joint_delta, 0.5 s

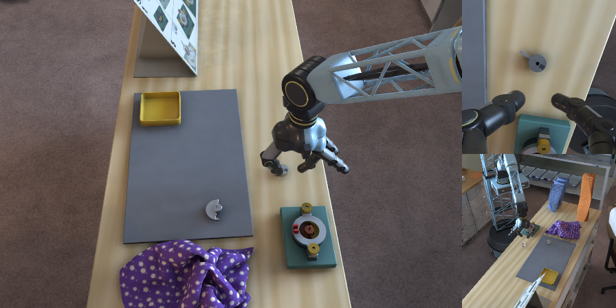R joints 7 44 -2 88 2 48 126, 805 -109 75, 1 0 -100, -72 -69 -1, 35, tips 0 -31 175, 30 117 164, 0 27 177, -30 122 159. Torso joints 480. Camera 584 497 952, 33 -51 -80, -83 -56 2

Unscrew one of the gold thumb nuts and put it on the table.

R373413388638588465873507t500497501i500508493m500505501r500503498
